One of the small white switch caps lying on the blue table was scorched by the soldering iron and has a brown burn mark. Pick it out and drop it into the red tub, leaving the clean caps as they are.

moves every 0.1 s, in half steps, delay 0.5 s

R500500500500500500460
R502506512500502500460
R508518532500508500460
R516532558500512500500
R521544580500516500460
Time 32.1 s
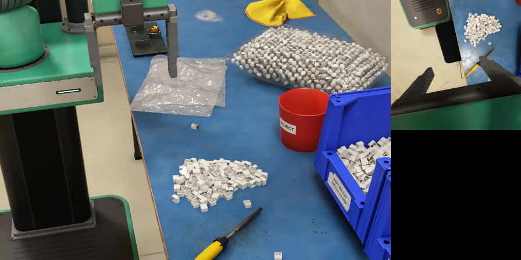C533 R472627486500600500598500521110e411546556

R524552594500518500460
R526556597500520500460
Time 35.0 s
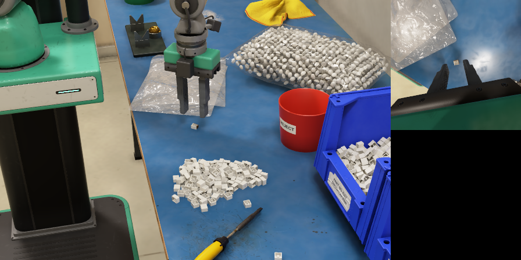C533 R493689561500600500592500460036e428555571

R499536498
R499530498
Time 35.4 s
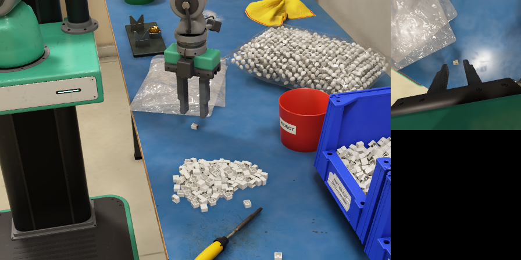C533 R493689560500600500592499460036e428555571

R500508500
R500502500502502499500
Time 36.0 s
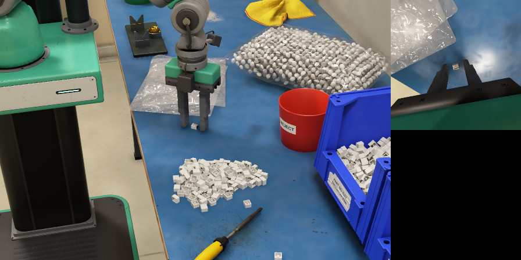C533 R493697560500600500592500460036e433559570

hold
hold
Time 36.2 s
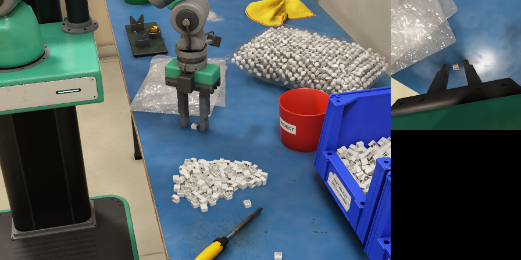C533 R493698560500600500591500459036e433559570

hold
hold
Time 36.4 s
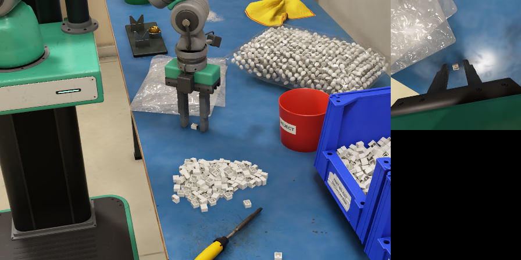C533 R493698560500600500591500459036e433559570

hold
R500500500500500500496
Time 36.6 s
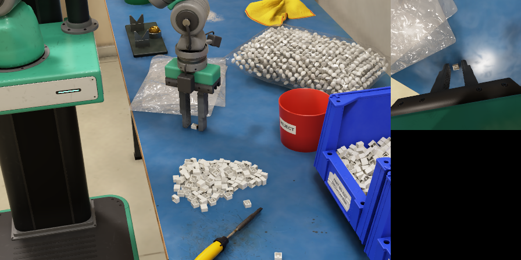C533 R493698560500600500591500459023e433559570

hold
hold
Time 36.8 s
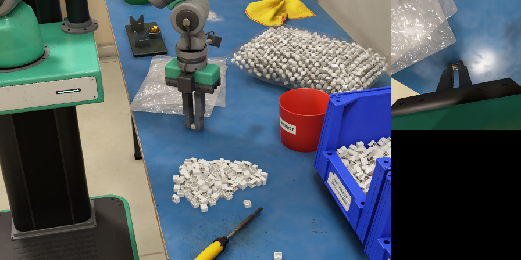C533 R493698560500600500591500459013e433559570

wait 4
R502482499
R508460498
R522438495
R537428493
R558422489
R571426488
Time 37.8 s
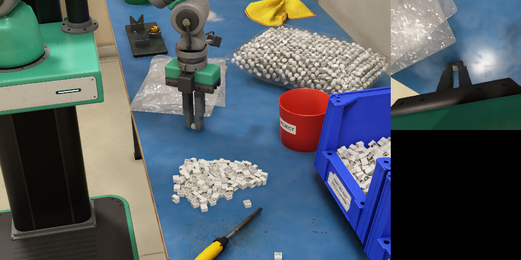C533 R493697560500600500591500459012e433559570

R584432486
R592438484
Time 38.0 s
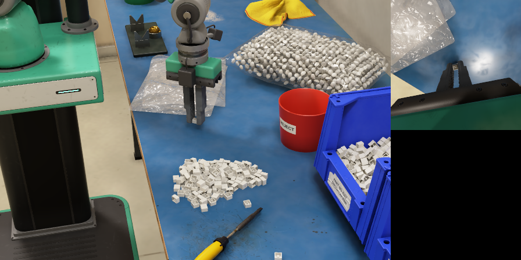C533 R494692560501600500591499459012e431557570

R595450482
R601460481
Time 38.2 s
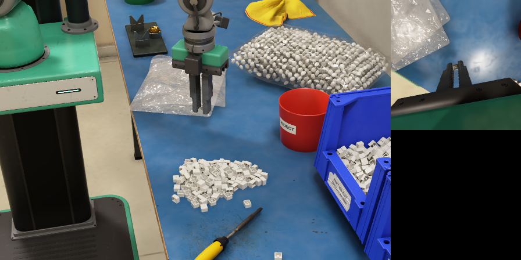C533 R499685559501600500591499459012e429555570

R606476480
R607492480
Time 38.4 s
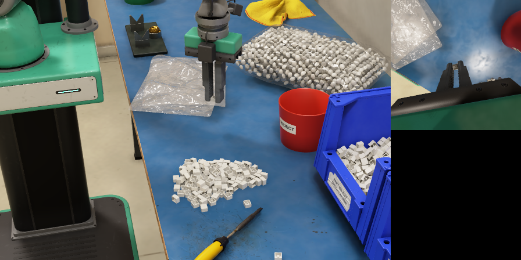C533 R506677557500600500591500459012e431555570

R604518481
R596542484
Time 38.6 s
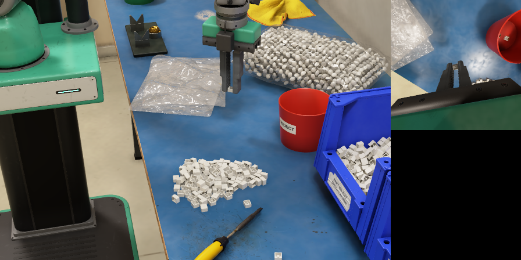C533 R516671556500600500591500459012e435556569

R577568487
R558582489
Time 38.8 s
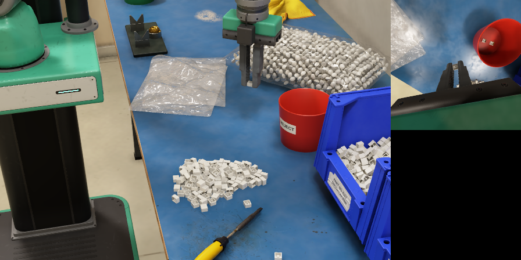C533 R526667553500600500591500459012e441560568

R536582494
R519572497
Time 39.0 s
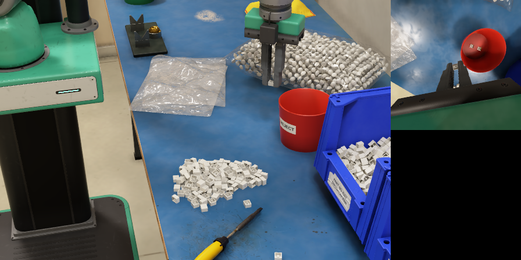C533 R537667551499600500591501459012e449567567

R509558500
R503540501
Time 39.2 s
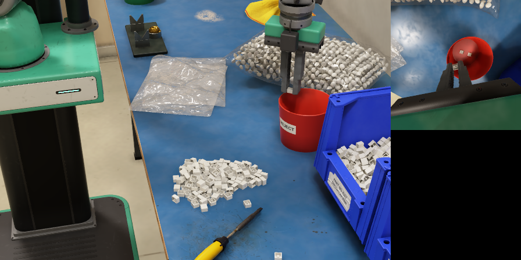C533 R546672550499600500591501459012e457576565

R500522500
hold
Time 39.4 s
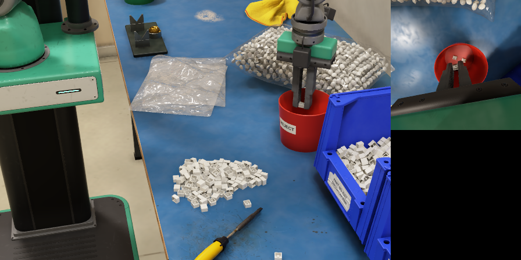C533 R552680548499600500591501459012e463586564

hold
hold
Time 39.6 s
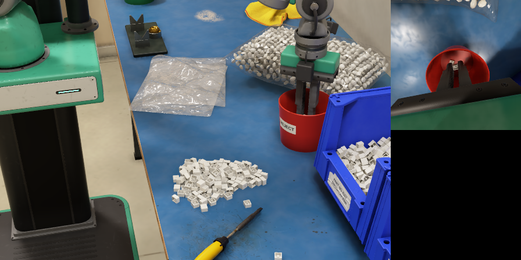C533 R553688548500600500591500459012e465592564

hold
hold
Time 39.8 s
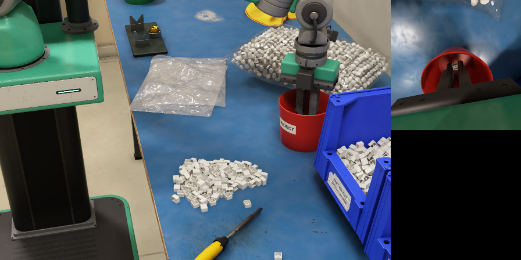C533 R553691548500600500591500459012e466595564

R499498503
hold
hold
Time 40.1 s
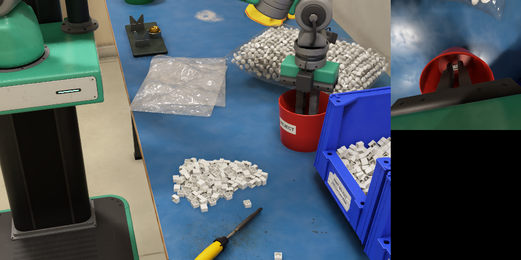C533 R553692548500600500591500459012e466595564

hold
R499500498500500500510
hold
R500500500
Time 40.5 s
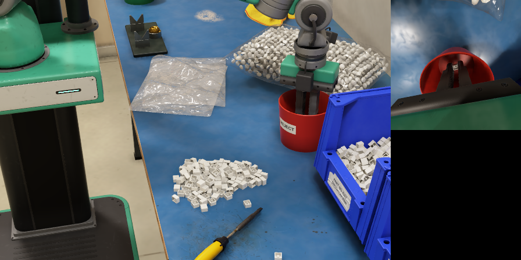C533 R553692548500600500591500459012e466595564

hold
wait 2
R500496500
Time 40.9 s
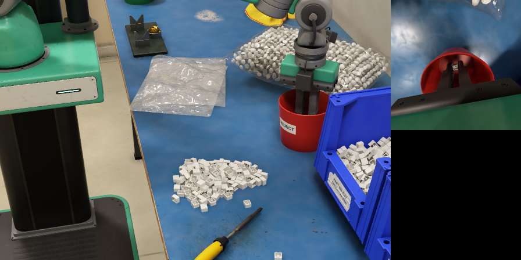C533 R553691548500600500591500459012e466595564

R500478500
R500454500
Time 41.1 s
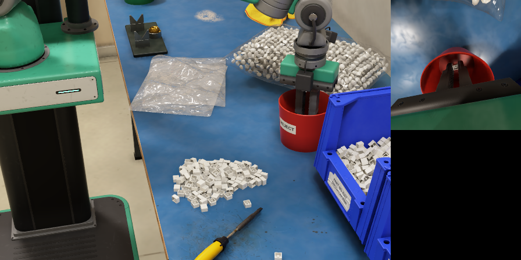C533 R553691548500600500591500459017e466595564

R500424500
R500404500
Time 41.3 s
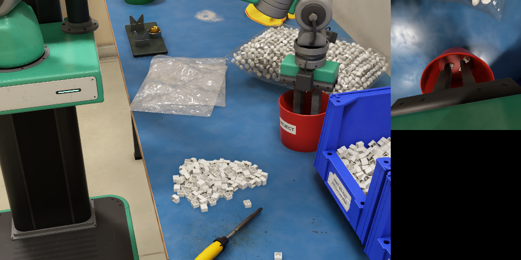C533 R553691548500600500591500459022e466595564

R499394498
R497396499501500502527
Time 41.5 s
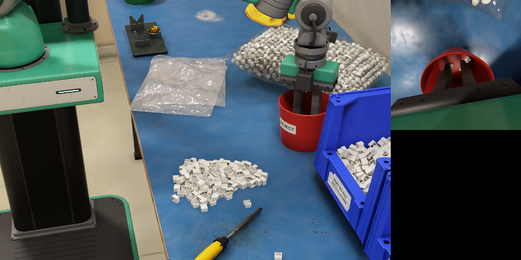C533 R553691548500600500591500459022e466595564

R499414498
R500436500
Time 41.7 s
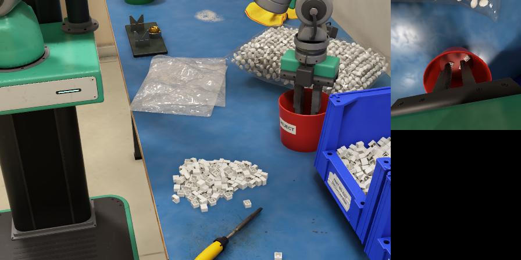C533 R553687548500600500591500459022e465592564

R500466500
hold
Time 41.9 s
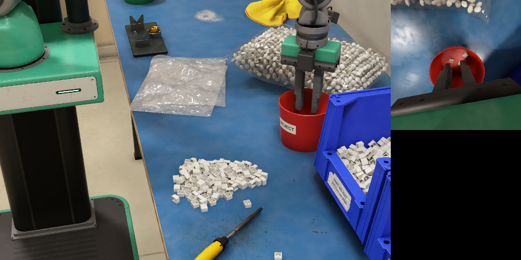C533 R553678548501600500591499459022e464588564

hold
hold
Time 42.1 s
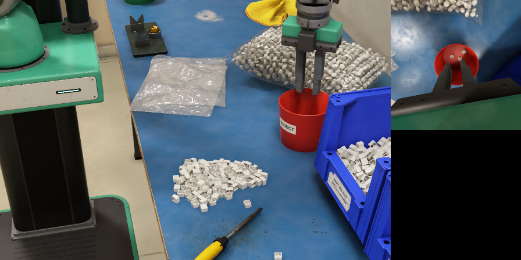C533 R553667548501600500591500459022e462584564

hold
hold
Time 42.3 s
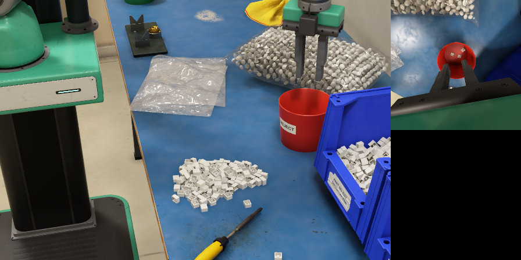C533 R553660548500600500591500459034e462582564

hold
hold
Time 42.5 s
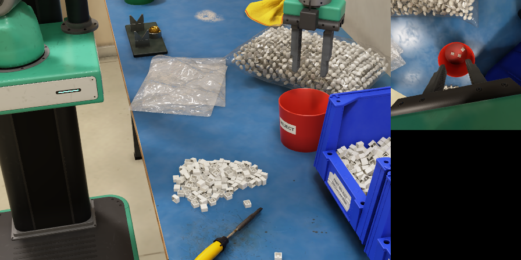C533 R553658548500600500591500459049e462582564

hold
hold
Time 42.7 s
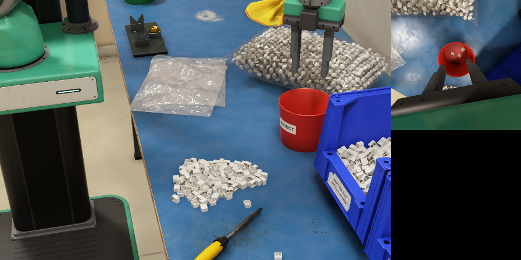C533 R553658548500600500591500459049e462582564

hold
hold
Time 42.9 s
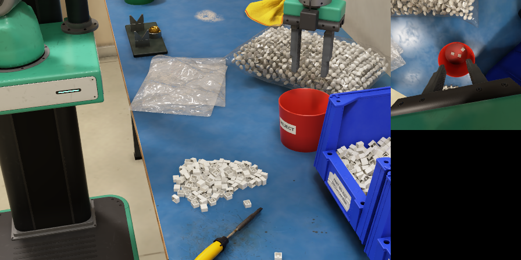C533 R553658548500600500591500459049e462582564

hold
hold
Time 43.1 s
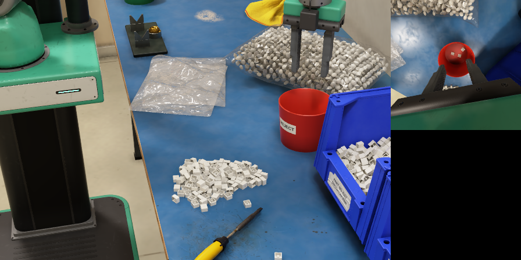C533 R553658548500600500591500459049e462582564

hold
hold
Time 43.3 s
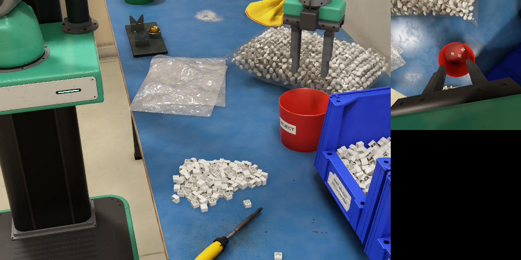C533 R553658548500600500591500459049e462582564

done
